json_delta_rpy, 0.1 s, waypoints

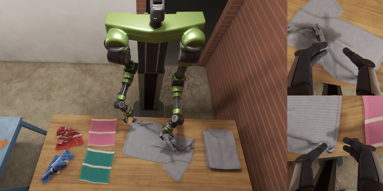R 322 -207 931, 32 1 -95, -9 -100 -4, 39, tips 0 -29 145, 12 28 147, -12 28 147. L 490 112 973, 41 1 -91, 11 -99 4, 39, tips 0 29 146, 12 -27 147, -12 -28 147. Base. Camera 752 -89 2293, -46 1 -89, 1 100 0

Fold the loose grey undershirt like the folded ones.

{"right": {"position": {"x": 0.1, "y": 8.0, "z": 2.0}, "rotation": {"roll": -0.6, "pitch": 0.6, "yaw": 0.4}, "thumb": {"thumb_x": 0.0, "thumb_y": -0.1, "thumb_z": 0.0}, "index": {"index_x": 0.0, "index_y": 0.1, "index_z": -0.1}, "middle": {"middle_x": 0.0, "middle_y": 0.1, "middle_z": -0.1}}, "left": {"position": {"x": 0.3, "y": 8.3, "z": -2.0}, "rotation": {"roll": -0.6, "pitch": 0.0, "yaw": 0.0}, "thumb": {"thumb_x": 0.0, "thumb_y": 0.1, "thumb_z": 0.0}, "index": {"index_x": 0.0, "index_y": -0.1, "index_z": -0.1}, "middle": {"middle_x": 0.0, "middle_y": -0.1, "middle_z": -0.1}}, "base": {"forward": 0.0, "left": 3.0, "turn_left": 0.0}}
